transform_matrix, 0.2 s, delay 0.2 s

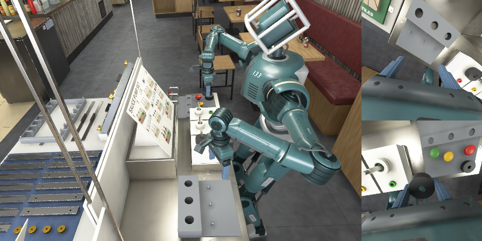R 312 -188 206, 0 -1 -100, 5 -100 1, 57. L 323 411 251, 0 1 -100, 35 -94 -1, 90. Base. Camera 418 992 913, 4 -79 -61, -100 0 -6
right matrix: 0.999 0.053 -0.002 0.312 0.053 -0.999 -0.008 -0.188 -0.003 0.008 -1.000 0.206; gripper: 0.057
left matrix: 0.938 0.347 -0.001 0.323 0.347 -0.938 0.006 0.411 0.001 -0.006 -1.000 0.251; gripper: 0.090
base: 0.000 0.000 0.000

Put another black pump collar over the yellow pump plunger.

right matrix: 0.945 0.328 -0.005 0.330 0.327 -0.945 -0.005 -0.118 -0.006 0.003 -1.000 0.241; gripper: 0.048
left matrix: 0.937 0.348 -0.001 0.323 0.348 -0.937 0.006 0.411 0.002 -0.006 -1.000 0.251
